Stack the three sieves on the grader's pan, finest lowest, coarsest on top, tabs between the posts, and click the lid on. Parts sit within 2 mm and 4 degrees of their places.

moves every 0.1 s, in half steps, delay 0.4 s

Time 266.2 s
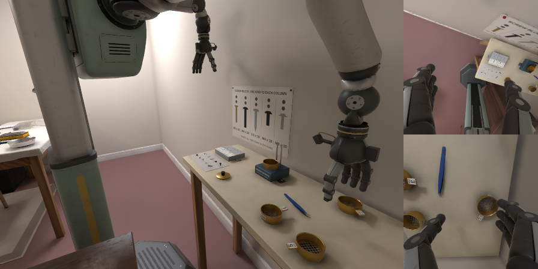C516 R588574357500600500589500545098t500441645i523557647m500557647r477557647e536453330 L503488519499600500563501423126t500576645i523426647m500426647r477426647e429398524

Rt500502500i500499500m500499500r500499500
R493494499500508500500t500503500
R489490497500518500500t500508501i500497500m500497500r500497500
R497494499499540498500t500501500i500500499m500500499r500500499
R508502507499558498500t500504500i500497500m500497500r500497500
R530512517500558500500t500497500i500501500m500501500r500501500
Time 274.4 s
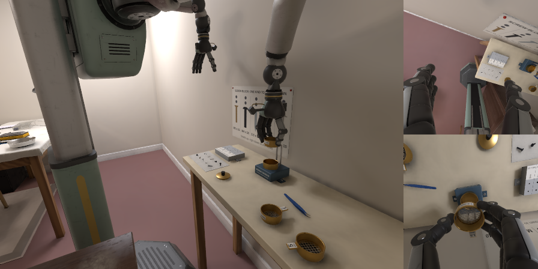C516 R560558415499600500465500594051t500462645i523520647m500531647r477524647e546445354 L503488519499600500563501423126t500576645i523426647m500426647r477426647e429398524

R497504499500502500500
R497512499500504500500
R497526499
R497536499
R497540499
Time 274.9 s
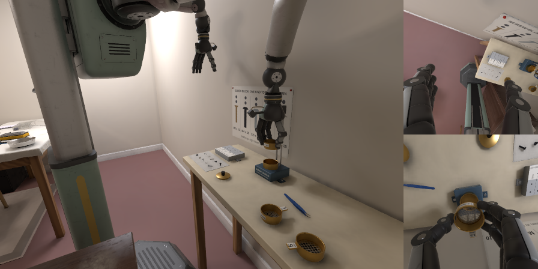C516 R560559415500600501465499594051t500462645i523520647m500531647r477524647e546446354 L502488519499600500563501423126t500576645i523426647m500426647r477426647e429398524

R497538499
R497532499e501530513
R496524500e499526507
R497514499e500518509
R498508501
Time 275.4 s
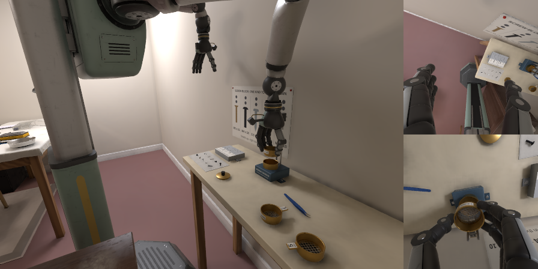C516 R560568415500600500467499594051t500462645i523520647m500531647r477524647e547451357 L503488519499600500563501423126t500576645i523426647m500426647r477426647e429398524

R498506501
R497506499
R497504499
hold
hold
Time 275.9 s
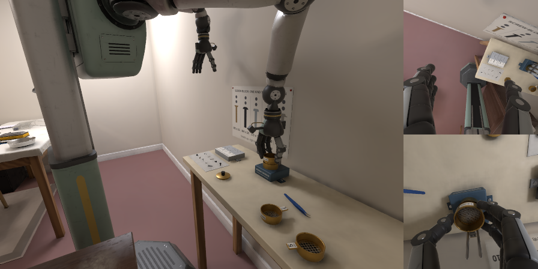C516 R560573415500600501467499594051t500462645i523520647m500531647r477524647e547455358 L503488519499600500563501423126t500576645i523426647m500426647r477426647e429398524

Rt500511499i500495499m500494499r500494499
R497498499t500504500i500498500m500498500r500498500
Rt500499500i500501500m500501500r500501500
hold
Rt500499500m500501500r500501500
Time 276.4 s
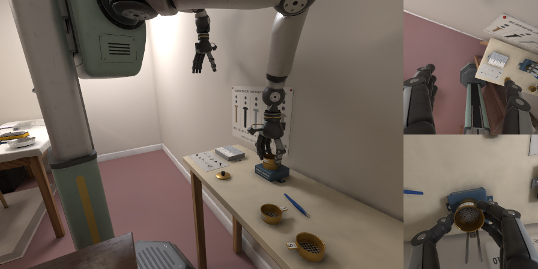C516 R560574415500600501467499594051t500462645i523520647m500531647r477524647e547455358 L502488519499600500563501423126t500576645i523426647m500426647r477426647e429398524

R497496499i500501500m500501500r500501500
R497490499t500497500i500503500m500503500r500503500
R498480501t500493500i500510500m500506500r500509500
R497458502t500490500i500515500m500509500r500515500
R497436502t500489500i500519500m500511500r500517500
R497426499t500489500i500519500m500511500r500516500
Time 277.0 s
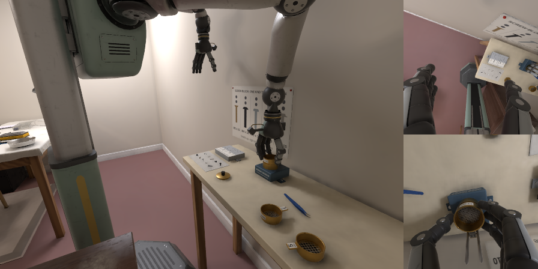C516 R560574415500600501467499594055t500460645i523522647m500533647r477526647e547455358 L503488519499600500563501423126t500576645i523426647m500426647r477426647e429398524

R495430496m500508500
R490454478t500496499i500508499
R483476457500502500500t500500499i500503499
R474492425498504501500e481494437
R468502403500504500500t500502500e470498418
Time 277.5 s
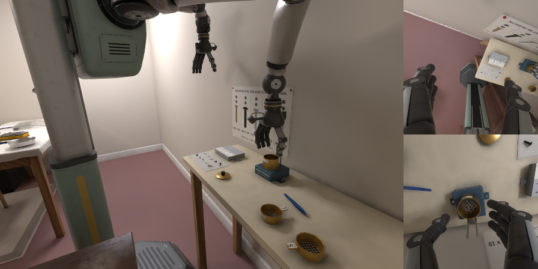C516 R559560415500600501467499594081t500447645i523544647m500546647r477546647e546448352 L502488519499600500563501423126t500576645i523426647m500426647r477426647e429398524

R464518392500506500500t500502500
R459530387t500503500
R461540386500504500500
R462548388499506498500
R462552388497506499500
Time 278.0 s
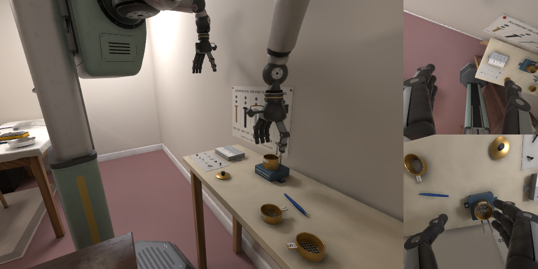C516 R554557397500600501469499595084t500447645i523549646m500549647r477549647e538448332 L503488519499600500563501423126t500576645i523426647m500426647r477426647e429398524

R464550396500504500500
R472546417500504500500
R479538443
R489522472
R495512491
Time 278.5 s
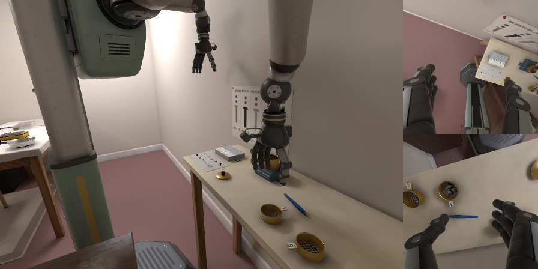C516 R544569367500600500474500597082t500449645i523549646m500549647r477549647e521451310 L502488519499600500563501423126t500576645i523426647m500426647r477426647e429398524

hold
hold
hold
R498504497500498500500t500502500i500498500m500499499r500499499
R497514495500496500500t500505500i500495500m500496499r500496499
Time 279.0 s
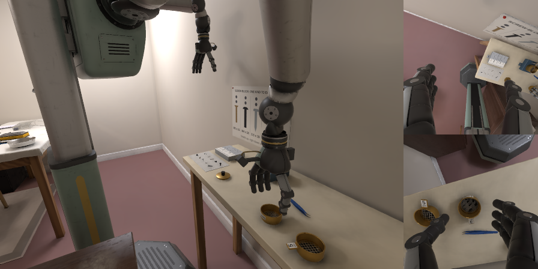C516 R540577356500600500475500597082t500449645i523549646m500549647r477549647e519451308 L503488519499600500563501423126t500576645i523426647m500426647r477426647e429398524

R498524497500496500500i500495500m500496500r500496500
R498528497500496500500i500495500m500495500r500495500
R497528499t500503500i500495500m500495500r500495500
R497526499i500495500m500495500r500495500
R497520499t500503500i500495500m500495500r500495500
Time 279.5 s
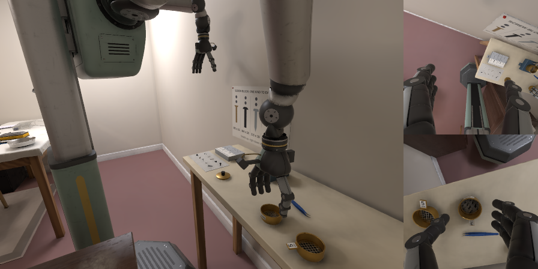C516 R540579356500600500474500596077t500451645i523546646m500546646r477547646e520452309 L502488519499600500563501423126t500576645i523426647m500426647r477426647e429398524

R497510499t500505500i500495500m500495500r500495500
R497504499t500505500i500495500m500495500r500495500
R498500501t500505500i500495500m500495500r500495500
Rt500505500i500495500m500495500r500495500
Rt500505500i500495500m500495500r500495500
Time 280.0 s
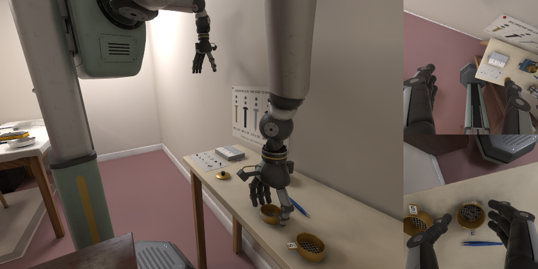C516 R540586355500600500472500596067t500455645i523539646m500540646r477540646e524453313 L503488519499600500563501423126t500576645i523426647m500426647r477426647e429398524

Rt500505500i500495500m500495500r500495500
Rt500505500i500495500m500499500r500495500
Rt500499500i500495500r500495500
Rt500499500i500495500r500495500
Ri500495500r500495500
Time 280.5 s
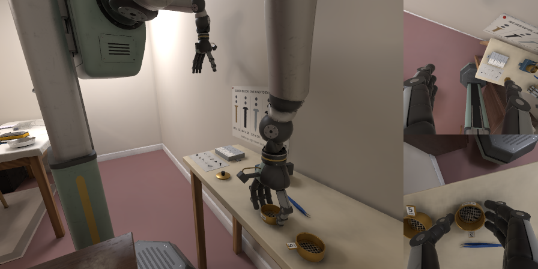C516 R540587355500600500472500596054t500461645i523532647m500533647r477533647e524454313 L503488519499600500563501423126t500576645i523426647m500426647r477426647e429398524

Ri500495500r500495500
Ri500495500r500499500
R497498499i500495500
Ri500495500r500501500
Rt500505500i500499500m500498500r500497500
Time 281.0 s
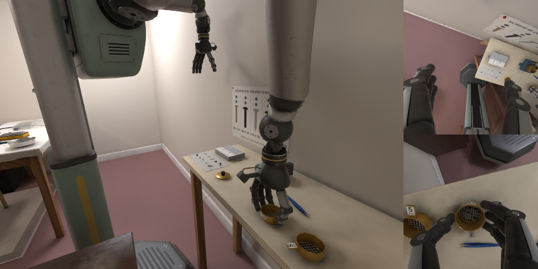C516 R540587355500600500472500596055t500461645i523525646m500534647r477526647e524454313 L503488519499600500563501423126t500576645i523426647m500426647r477426647e429398524

Rt500511499i500497499m500495500r500494499
R497492499t500515498i500495498m500493499r500492498
R498482501
R500458509t500514497i500493498m500492498r500491498
R503432521500498500500
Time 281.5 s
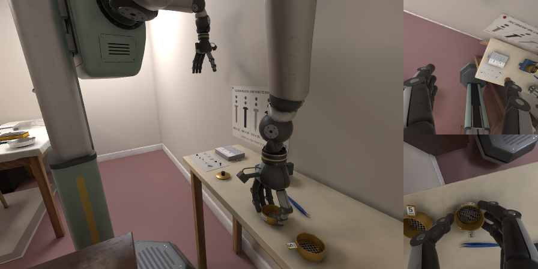C516 R540587355500600500472500596054t500461645i523522647m500533647r477525647e524454313 L503488519499600500563501423126t500576645i523426647m500426647r477426647e429398524

R513412552499496498500
R521404582499494498500
R531408611500492500500
R537422626498490501500
R540448631498490501500
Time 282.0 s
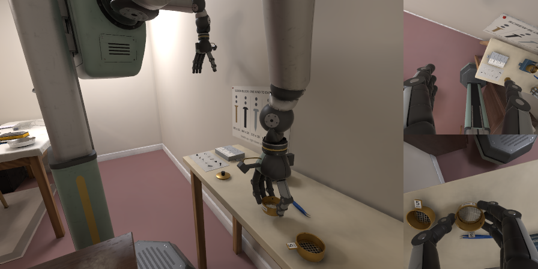C516 R541576358500600500471500596051t500463645i523521646m500532646r477525647e520451309 L503488519499600500563501423126t500576645i523426647m500426647r477426647e429398524

R538472632500490500500
R534488625500490500500
R532494617500492500500
R524498592500494500500
R516502565502496499500
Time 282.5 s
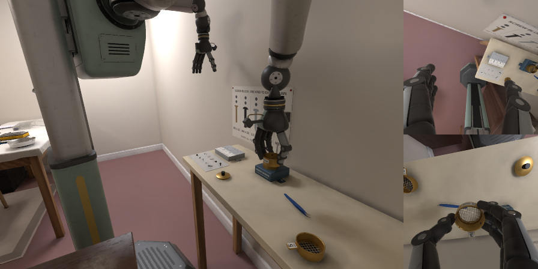C516 R551557390500600500463500593051t500463645i523520646m500532646r477525647e537450330 L503488519499600500563501423126t500576645i523426647m500426647r477426647e429398524

R507510533
R502514508501498497500
R500510500
R497502499
hold
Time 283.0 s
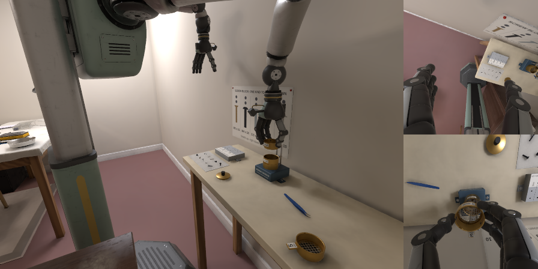C516 R559557415500600500458500591051t500463645i523520646m500532646r477525647e545452350 L503488519499600500563501423126t500576645i523426647m500426647r477426647e429398524

hold
R497504499500502500500
R497512499500504500500
R497520499
R497524499e502506512
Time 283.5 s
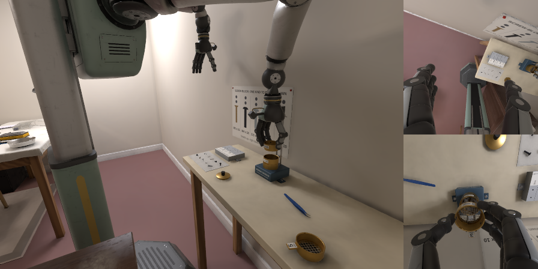C516 R559559415501600500457500590051t500463645i523520646m500532646r477525647e545453351 L503488519499600500563501423126t500576645i523426647m500426647r477426647e429398524

R497524499
R498518501
R497514499
R498510501
R497506499
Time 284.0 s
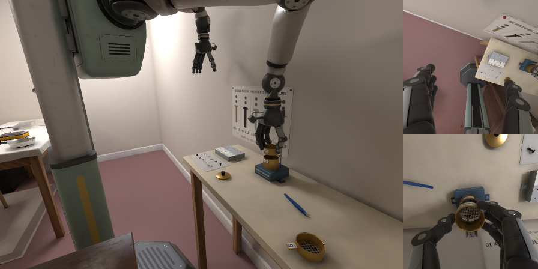C516 R559565415500600500459500591051t500463645i523520646m500532646r477525647e546455353 L503488519499600500563501423126t500576645i523426647m500426647r477426647e429398524

R497504499
R497504499
hold
R498500501
hold
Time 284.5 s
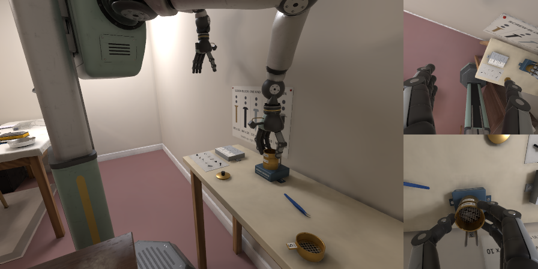C516 R559568415500600500459500591051t500463645i523520646m500532646r477525647e546456354 L503488519499600500563501423126t500576645i523426647m500426647r477426647e429398524

hold
Rt500511498i500496499m500494499r500493498
R497498499t500504500i500499500m500498500r500498500
Rt500499500i500501500m500501500r500501500
hold
Rt500499500i500501500m500501500r500501500
R497496499i500501500m500501500r500501500
R497490499t500497500i500503500m500503500r500503500
R498480501t500493500i500510500m500506500r500509500
R498458501t500490500i500516500m500509500r500515499
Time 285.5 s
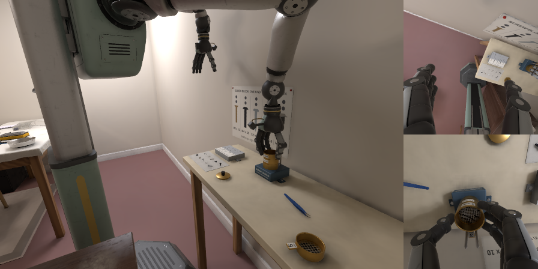C516 R559569415500600500459500591055t500461645i523522646m500533646r477526647e546456354 L503488519499600500563501423126t500576645i523426647m500426647r477426647e429398524

R495436496500496500500t500489500i500520500m500511500r500516499
R494430481500482500500t500489500i500519500m500512500r500515500
R494436462500464500500m500508500
R493458435498440501500t500496500m500504500
R490480414498422501500t500499500e474482430
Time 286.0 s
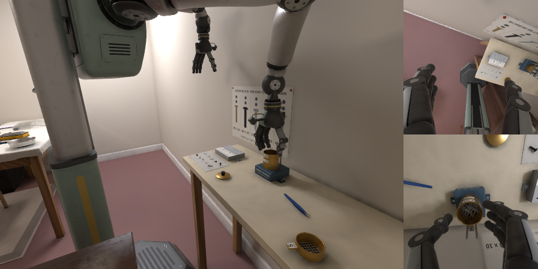C516 R559561415501600500458500591072t500453645i523536647m500542647r477540647e545453351 L503488519499600500563501423126t500576645i523426647m500426647r477426647e429398524

R489496403498412501500t500502500e467486425
R489502400500408500500
R488512397500404500500t500502500
R488522397498404501500t500502500
R489530400497404499500
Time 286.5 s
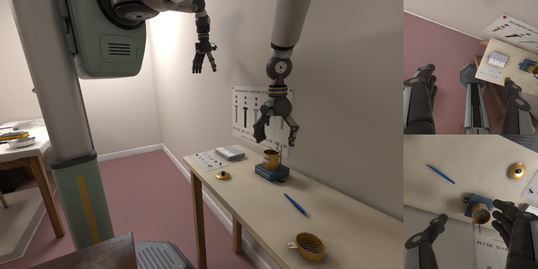C516 R558552396500600500415500553085t500446645i523549647m500549647r477549647e538447333 L503488519499600500563501423126t500576645i523426647m500426647r477426647e429398524

R490536398499404498500
R488540398500404500500
R489540400500406500500
R489538400500406500500
R488538398500404500500e453504465
